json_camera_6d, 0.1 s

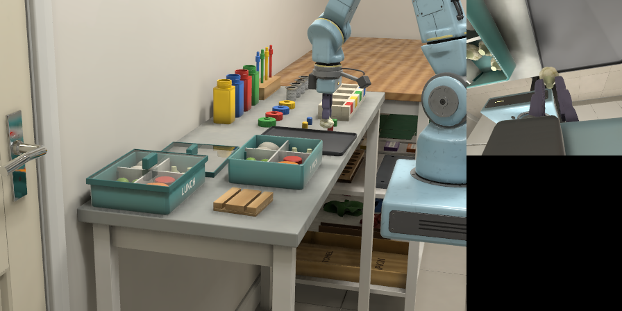R 222 -101 1859, 0 96 27, 30 -26 92, 16. Base. Camera 516, 0 -96 -28
{"arm": {"position": [0.222, -0.101, 1.859], "rotation": [-0.954, -0.085, 0.287, 0.299, -0.261, 0.918], "gripper": 0.016}, "base": [0.000, 0.000, 0.000]}

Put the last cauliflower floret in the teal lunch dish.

{"arm": {"position": [0.198, -0.086, 1.806], "rotation": [-0.954, -0.086, 0.286, 0.298, -0.259, 0.919], "gripper": 0.015}, "base": [0.000, 0.000, 0.000]}
